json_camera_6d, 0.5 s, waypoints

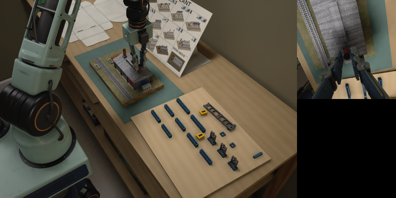R -37 -141 1147, 1 68 73, 84 -40 36, 18. Base. Camera 871, -2 -68 -73
{"arm": {"position": [-0.037, -0.141, 1.147], "rotation": [-0.540, -0.611, 0.579, 0.842, -0.403, 0.359], "gripper": 0.018}, "base": [0.000, 0.000, 0.000]}

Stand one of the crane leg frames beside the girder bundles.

{"arm": {"position": [-0.018, -0.150, 1.105], "rotation": [-0.496, -0.632, 0.596, 0.868, -0.374, 0.326], "gripper": 0.038}, "base": [0.000, 0.000, 0.000]}
